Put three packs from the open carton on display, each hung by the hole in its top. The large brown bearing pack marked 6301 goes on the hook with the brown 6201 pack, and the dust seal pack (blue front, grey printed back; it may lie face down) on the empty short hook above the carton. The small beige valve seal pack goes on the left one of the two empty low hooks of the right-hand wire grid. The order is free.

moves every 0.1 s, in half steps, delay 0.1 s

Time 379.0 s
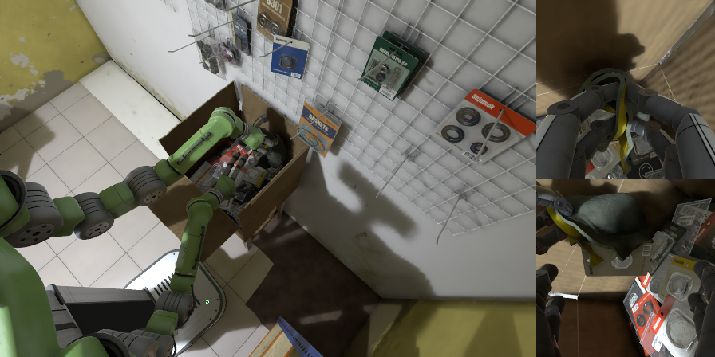C568 R484763359557537574515583446126t518426647i518574646m482574646r482426647e435743237 L510744380564576512542479412001t518507647i518490648m482491647r482509647e411714326

R501496498493492487500
hold
hold
hold
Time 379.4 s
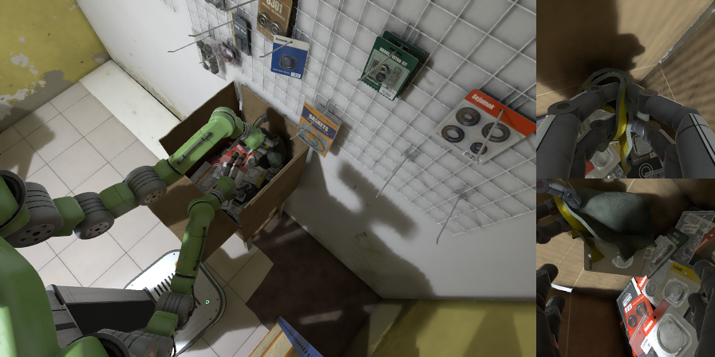C568 R485763359556537575524579443126t518426647i518574646m482574646r482426647e435743236 L510744380564576512542479412001t518507647i518490648m482491647r482509647e411714326

hold
hold
hold
hold
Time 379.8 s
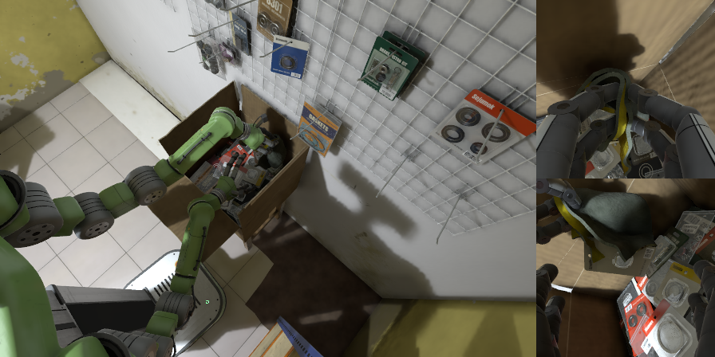C568 R485763359556537575524579443126t518426647i518574646m482574646r482426647e435743236 L510744380564576512542479412001t518507647i518490648m482491647r482509647e411714326

hold
R504494509502504501500 L499492498
R509490520504510501500 L501488496
R512488528507512502500 L501484496
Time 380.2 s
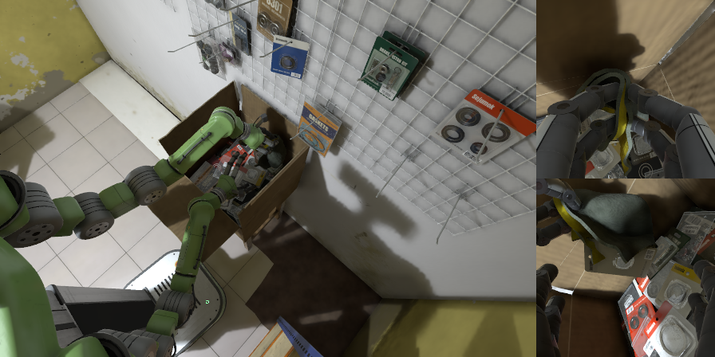C568 R485762361557536574522580444126t518426647i518574646m482574646r482426647e435743238 L510743380564576512542479412001t518507647i518490648m482491647r482509647e411714326

R512488528507512502500 L501482496501500498500
R513488527507512502500 L502478493
R512488528507514502500 L502478493
R512488528507514502500 L502478493
